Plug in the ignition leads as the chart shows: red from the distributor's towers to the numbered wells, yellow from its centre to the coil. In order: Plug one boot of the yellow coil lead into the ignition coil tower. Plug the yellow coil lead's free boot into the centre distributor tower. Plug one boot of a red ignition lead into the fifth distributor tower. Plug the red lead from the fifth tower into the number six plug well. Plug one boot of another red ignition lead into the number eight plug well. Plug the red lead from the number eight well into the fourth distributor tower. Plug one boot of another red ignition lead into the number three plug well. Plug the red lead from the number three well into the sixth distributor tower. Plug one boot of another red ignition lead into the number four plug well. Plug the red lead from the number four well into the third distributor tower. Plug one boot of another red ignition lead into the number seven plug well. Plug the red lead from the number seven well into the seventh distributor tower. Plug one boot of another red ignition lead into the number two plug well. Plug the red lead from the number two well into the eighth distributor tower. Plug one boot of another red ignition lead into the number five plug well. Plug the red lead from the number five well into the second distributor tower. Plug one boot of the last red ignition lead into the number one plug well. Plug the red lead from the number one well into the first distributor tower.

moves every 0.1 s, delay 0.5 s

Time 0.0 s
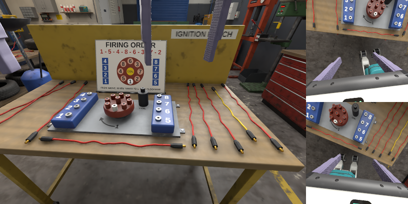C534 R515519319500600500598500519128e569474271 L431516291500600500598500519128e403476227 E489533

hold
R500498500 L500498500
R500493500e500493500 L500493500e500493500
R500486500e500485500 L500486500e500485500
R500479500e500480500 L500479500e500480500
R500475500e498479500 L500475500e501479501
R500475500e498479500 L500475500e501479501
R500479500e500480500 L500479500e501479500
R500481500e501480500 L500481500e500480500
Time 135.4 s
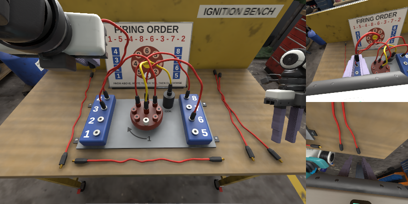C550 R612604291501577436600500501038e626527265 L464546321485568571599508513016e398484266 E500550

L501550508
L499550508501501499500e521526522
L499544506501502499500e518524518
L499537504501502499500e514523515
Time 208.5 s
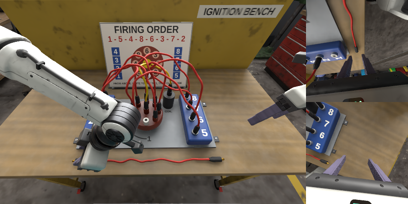C550 R599596309494599516596501527090e638533232 L442604281435576500500500400039e424514298 E500550

L492516500500499500500
L490522500
L489525500500499499500
L490524500
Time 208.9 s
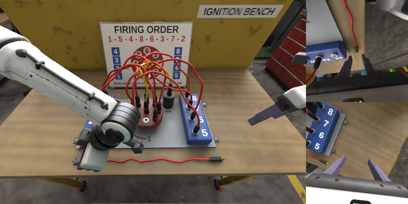C550 R599596309495599516596501527090e638533232 L442604281436576500500500400039e423514298 E500550

L492518500
L495512500500500500500
L498506500
hold
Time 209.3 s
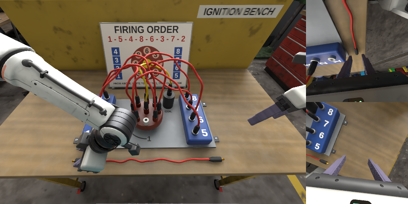C550 R599596309495599516596501527090e638533232 L438612281435576499501500400039e421520299 E500550

hold
L500500500500500500461
hold
hold
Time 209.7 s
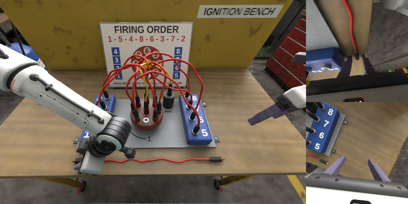C550 R599596309495599516596501527090e638533232 L435619281436577499502500400039e420524299 E500550

hold
hold
hold
hold
hold
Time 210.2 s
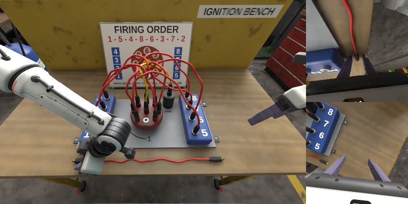C550 R599596309495599516596501527090e638533232 L435620281436577499502500400028e420524299 E500550

L500495500
L500490500500500499500
L501485502499499496500
L501482503499498492500
L501479505498497485500
L502478507498496479500e441479463
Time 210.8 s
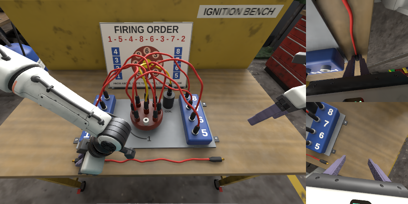C550 R599596309495599516596501527090e638533232 L435619281436577499502500400016e420524299 E500550

L503480509498495475500e433488451
L504482510498495472500e433501442
L504482510500496471500
L503482510502496471500
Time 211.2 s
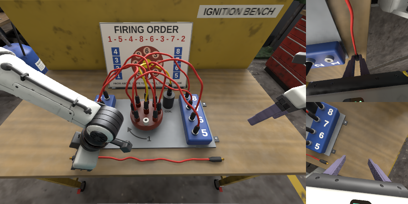C550 R599596309495599516596501527090e638533232 L436612282443582497504498400016e413518296 E500550

L502484509505496471500
L501484509507496470500
L502484509509496470500
L503485510509496471500
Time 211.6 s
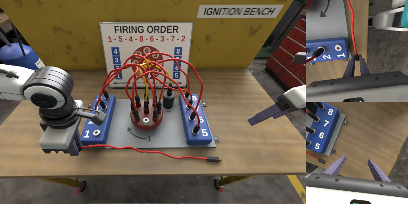C550 R599596309495599516596501527090e638533232 L438603286486599491509493401016e379515268 E500550

L505487514507497471500
R500500500 L508490518506497472500
L512496519505497476500
L515502517503498481500
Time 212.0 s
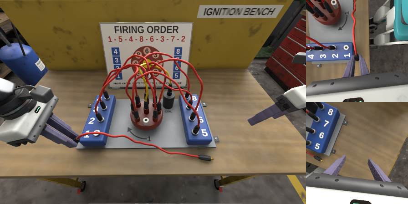C550 R599596309495599516596501527090e638533232 L439595290531595501513497401016e364530237 E500550

L516507513502499488500
L514510509501499494500
L510509504501499497500
L507506501
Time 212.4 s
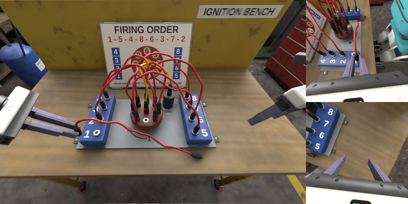C550 R599596309495599516596501527090e638533232 L441591296563577511516500401016e363537224 E500550

L504503500
hold
hold
hold
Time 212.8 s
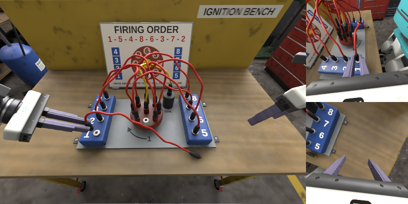C550 R599596309495599516596501527090e638533232 L448595301574565514518500402016e363537227 E500550

hold
hold
hold
hold
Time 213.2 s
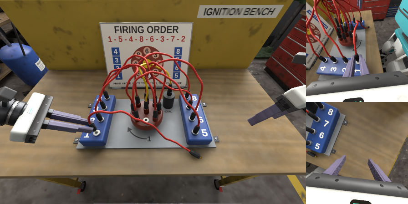C550 R599596309495599516596501527090e638533232 L449596302575565514518500402016e363536228 E500550

hold
hold
hold
hold
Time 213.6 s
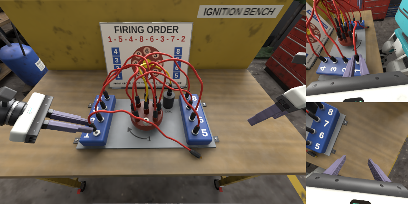C550 R599596309495599516596501527090e638533232 L449596302575565514518500402016e363536228 E500550

hold
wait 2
L500501500
L500503499
L500504499
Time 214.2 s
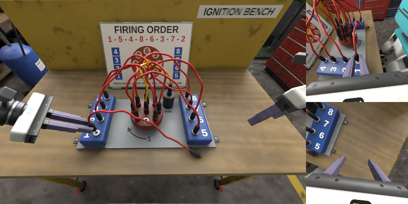C550 R599596309495599516596501527090e638533232 L449596302575565514518500402016e363536228 E500550

L500505500
L500505500
L500505500
L500506500
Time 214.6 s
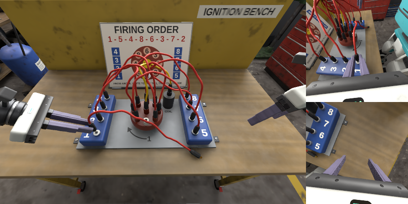C550 R599596309495599516596501527090e638533232 L449596302575565514518500402016e363536228 E500550

L499506500
L499506500
L499507500
L498508500
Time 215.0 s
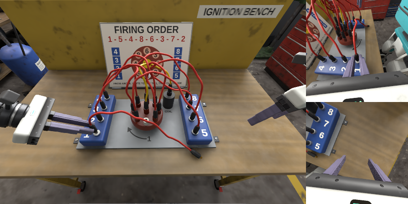C550 R599596309495599516596501527090e638533232 L449598301575565514518500402016e363536229 E500550

L498509500
L498511500499500501500
L498513500
L498512499
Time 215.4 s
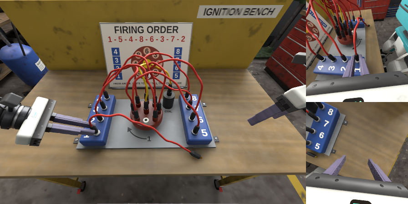C550 R599596309495599516596501527090e638533232 L449600302575565514518500402016e363536229 E500550

L497514499
L499501501500500500500
L499501500499500502500
hold
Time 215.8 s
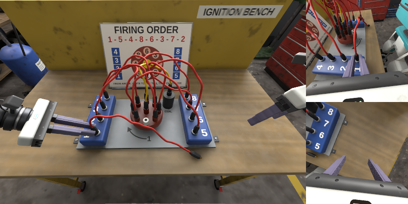C550 R599596309495599516596501527090e638533232 L449602302576563514518500402016e363536230 E500550

hold
hold
hold
L500500500500500500500
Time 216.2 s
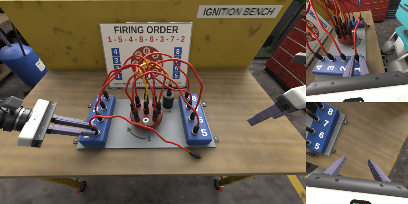C550 R599596309495599516596501527090e638533232 L449601301577563514518500402016e363536229 E500550

hold
hold
hold
L500500500500500500511
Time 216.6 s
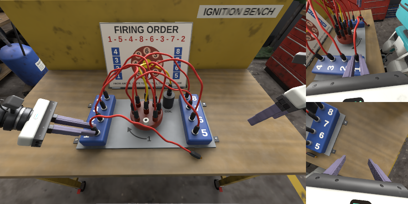C550 R599596309495599516596501527090e638533232 L449601301576564514518500402016e363536230 E500550

hold
hold
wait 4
R496498498500499499500 L496498500500500501500
R490495496499496497500 L491495499
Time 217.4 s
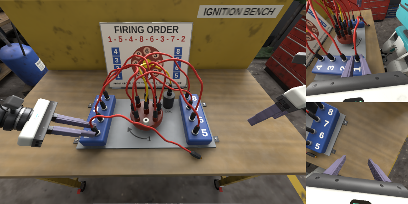C550 R599596309495599516596501527090e638533232 L449601301576564514518500402027e363536229 E500550

R479490491498492495500 L483489498499498502500
R467484487498489492500 L473483497498496503500
R458479483497486490500 L462478499496492504500
R452476480496484489497 L452477501494487506500
R449476479494483488500e477476559 L446479503492483509500
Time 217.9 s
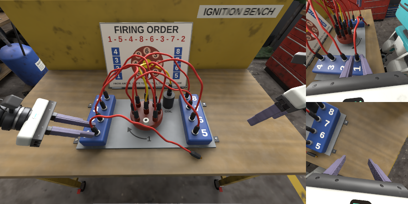C550 R598595308496599516596500528090e638533232 L448601301575564514518500402027e363536229 E500550

R449477478493482488500e466469563 L441480505490479511500
R449484479494483488477 L439481506489477512500
R449493479495483488460e445466559 L439482506488476512517e499501501
R451506480496483488475e436469553 L444486506488475512500
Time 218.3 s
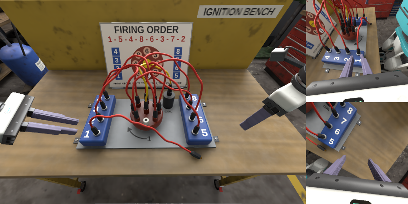C550 R580586301508599512587487548090e634528248 L431591301569570519530496405027e363540216 E500550

R452519481496483489491e429483549 L451493506489475512540
R457529483497485491500 L465505506489476513540
R465534486499487493500 L479517506488475513540
R476535491500491496500 L492524505489477512527
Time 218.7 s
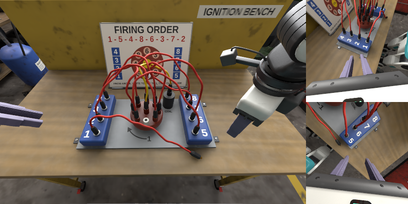C550 R560579293522597509570478568055e622519269 L409584303551582526557491418027e364541211 E500550

R487532496500495498500 L499527504491480511500
R495525498 L503523503493485508500
R499517499499499501500 L503516502496490505500
R500509500 L501508500498495503500
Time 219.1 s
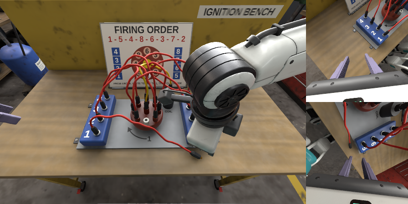C550 R541588285536592512548471583038e592510291 L390583305525593526584492447074e363539215 E500550

hold
L500500500
hold
hold
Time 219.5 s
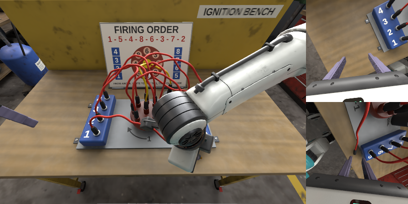C550 R536601283539591514540469586038e578518298 L389594307504598517596501473090e363535224 E500550

R501503500
R502508501
R503516501
R505523502
R507527503500501500500
R507527503499501500500
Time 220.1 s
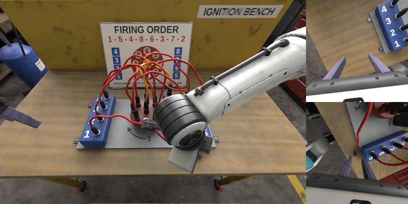C550 R536602284538591514540470586038e578519298 L390595307503599516597501475090e363535225 E500550

R505522502
R503515501
R502508500
R501503500
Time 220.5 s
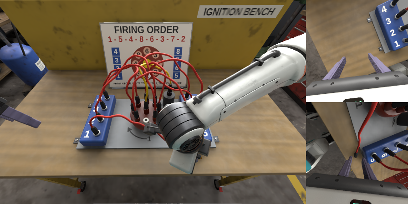C550 R538610284538591514541470586038e579525299 L390595307503599517597501475090e363535225 E500550

Re499497500
R500500500500500500462
hold
hold
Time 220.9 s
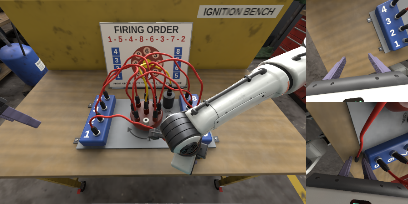C550 R540618285539591513541471586038e580529299 L390595307503599517597501475090e363535225 E500550

hold
hold
hold
hold
